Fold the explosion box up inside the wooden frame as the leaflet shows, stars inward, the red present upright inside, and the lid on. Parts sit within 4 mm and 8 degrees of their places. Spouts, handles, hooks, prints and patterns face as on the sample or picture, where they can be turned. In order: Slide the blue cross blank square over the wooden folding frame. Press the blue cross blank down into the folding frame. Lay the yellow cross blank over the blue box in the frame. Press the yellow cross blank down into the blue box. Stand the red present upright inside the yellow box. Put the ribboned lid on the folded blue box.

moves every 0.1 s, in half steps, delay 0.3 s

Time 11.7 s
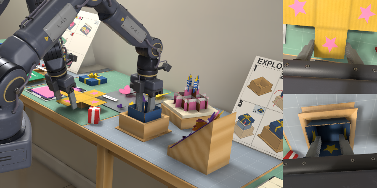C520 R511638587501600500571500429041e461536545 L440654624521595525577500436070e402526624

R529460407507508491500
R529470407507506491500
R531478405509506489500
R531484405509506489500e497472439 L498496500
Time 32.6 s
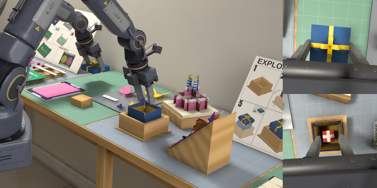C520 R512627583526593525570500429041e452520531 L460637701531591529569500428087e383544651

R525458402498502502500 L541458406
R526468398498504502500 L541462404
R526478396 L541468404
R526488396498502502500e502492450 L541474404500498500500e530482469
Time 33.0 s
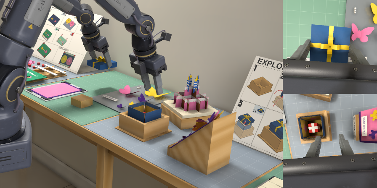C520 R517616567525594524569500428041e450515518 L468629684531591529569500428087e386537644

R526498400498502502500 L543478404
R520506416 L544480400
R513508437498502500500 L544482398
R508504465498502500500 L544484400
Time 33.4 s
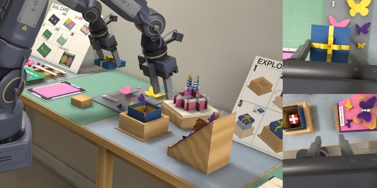C520 R523612545524594523568500426041e451512504 L477622663530590530570500428087e391530636

R504500486 L541488404
L542490400498500500500e546504469
L542492400e548508467
R498500500 L543494402e551510462
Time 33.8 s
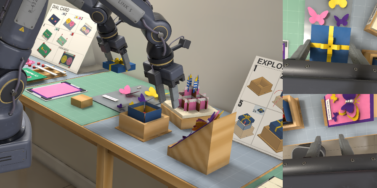C520 R526613533524595522567500425041e452512498 L487619642530590530570500428087e400527628

L544496400500500500500e553514456
L541498402e554516454
L542502400e554520450
L541506406e552522448
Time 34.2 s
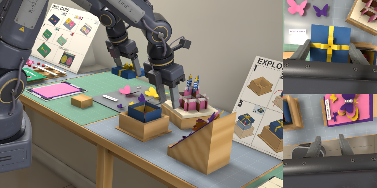C520 R526613533524595521567500425041e452512498 L498618617530591530570500429087e412529617

L541508408e552526448
L535506420
L523506444
L512504467
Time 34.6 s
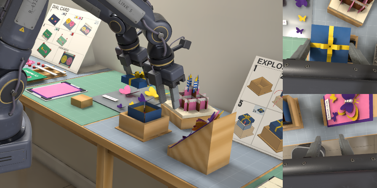C520 R526613533524595521567500425041e452512498 L508619596529591530570500429087e424533606

L504500486
hold
hold
hold
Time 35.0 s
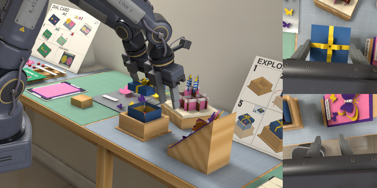C520 R526613533524595521567500425041e452512498 L512620588530591530570500429087e428536601

hold
R496498502 L496500502500498500500
L496500504
R496496502
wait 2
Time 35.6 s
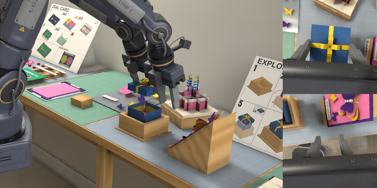C520 R526613533524595521567500425041e452512498 L511620588529591530571500429087e428536600

hold
R498498502500500500540 L496516502500500496500
R498498502500500500540 L494536501501500492500
R498500500500500500540 L492546501501500490500
R498498500500500500540 L492546499499502490500
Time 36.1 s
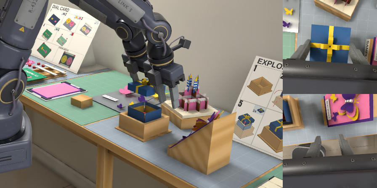C520 R526613533524595521567500425041e452512498 L511621588530591530571500429087e428536600

R496498500500500500540 L494538499499502492500
R496498502500500500540 L496528502
R498498502500500500533 L498516500500500498500
L500510500
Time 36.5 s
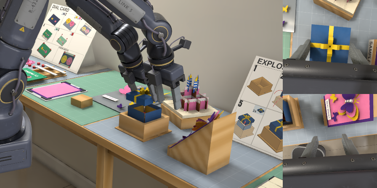C520 R526613533524595522567500425070e452512498 L510631588536588530570495429087e429537599

L502504500
R496498500 L504500500
L504504502
L500510502500498504500
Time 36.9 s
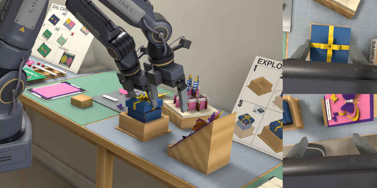C520 R526613533524595522566500425110e452512498 L510634588537588530570495429087e430538599

L498514502499498508500
L496516500501500510500
L496514500501500508500
L496512500499500506500
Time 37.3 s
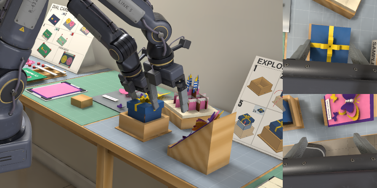C520 R526613533524595522567500425110e452512498 L511636588535589530571496429087e432541599

L496510500e507514509
L498508502
hold
hold
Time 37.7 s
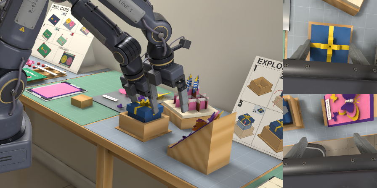C520 R526613533524595522567500425110e452512498 L511640588530591530571500429087e434544599

L498500500500500500514
hold
hold
hold
hold
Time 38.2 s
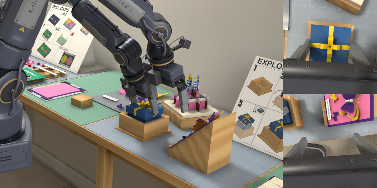C520 R526613533524595522567500425110e452512498 L511640588530591530571500429088e434544599

L498498502
L498490502
L498472502
L494448497
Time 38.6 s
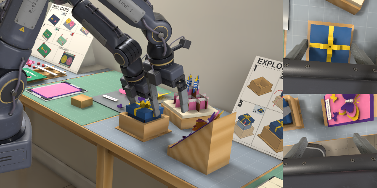C520 R526613533524595522567500425110e452512498 L511640588530591530571500429101e434544599

L491426493
L485418488
L480422484
L480436482
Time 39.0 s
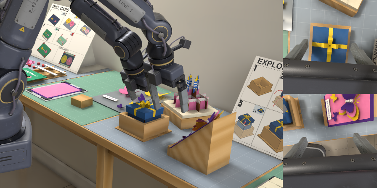C520 R526613533524595522567500425110e452512498 L511630588530591530571500429101e431539600

L483456486
L489476493
hold
hold
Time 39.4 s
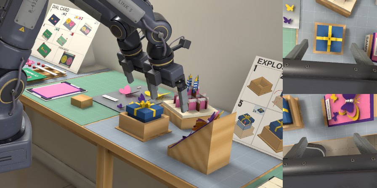C520 R526613533524595522567500425110e452512498 L507617584530591530571500429101e425532599

hold
hold
hold
hold
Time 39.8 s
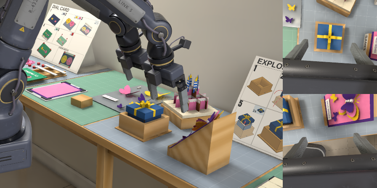C520 R526613533524595522567500425110e452512498 L507616584530591530571500429101e425531599

hold
hold
hold
hold
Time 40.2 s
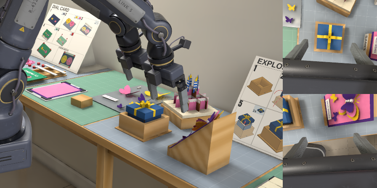C520 R526613533524595522567500425110e452512498 L507616584530591530571500429101e425531599

hold
hold
hold
hold
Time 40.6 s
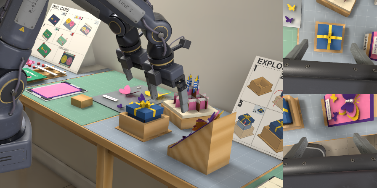C520 R526613533524595522567500425110e452512498 L507616584530591530571500429101e425531599

done
